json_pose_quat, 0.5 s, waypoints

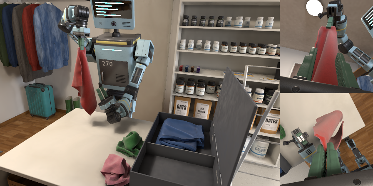R 464 -33 1322, 10 -3 -99, -32 -95 0, 4. L 479 96 1074, -1 -46 89, -100 3 0, 34. Base. Camera 1453 667 1467, -90 -28 -35, -31 95 4
{"right": {"position": [0.464, -0.033, 1.322], "rotation": [0.007, 0.985, -0.164, 0.051], "gripper": 0.004}, "left": {"position": [0.479, 0.096, 1.074], "rotation": [0.696, 0.168, -0.169, 0.678], "gripper": 0.034}, "base": [0.000, 0.000, 0.000]}

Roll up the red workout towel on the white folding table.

{"right": {"position": [0.464, -0.032, 1.323], "rotation": [0.007, 0.985, -0.166, 0.051], "gripper": 0.000}}
